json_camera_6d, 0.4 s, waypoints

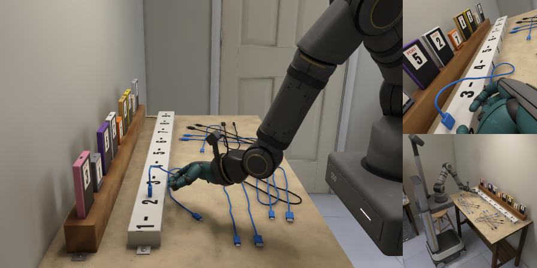R -70 109 792, -89 46 -6, -12 -11 99, 14, tips 15 21 91, 14 58 92, 5 36 61. Base. Camera 1243, 1 -95 -33
{"arm": {"position": [-0.070, 0.109, 0.792], "rotation": [-0.448, -0.882, -0.148, -0.118, -0.106, 0.987], "gripper": 0.014, "thumb": [0.015, 0.021, 0.091], "index": [0.014, 0.058, 0.092], "middle": [0.005, 0.036, 0.061]}, "base": [0.000, 0.000, 0.000]}

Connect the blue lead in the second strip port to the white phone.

{"arm": {"position": [-0.056, 0.107, 0.789], "rotation": [-0.777, -0.615, 0.135, -0.064, 0.290, 0.955], "gripper": 0.014, "thumb": [0.015, 0.021, 0.091], "index": [0.014, 0.057, 0.092], "middle": [0.005, 0.036, 0.062]}, "base": [0.000, 0.000, 0.000]}
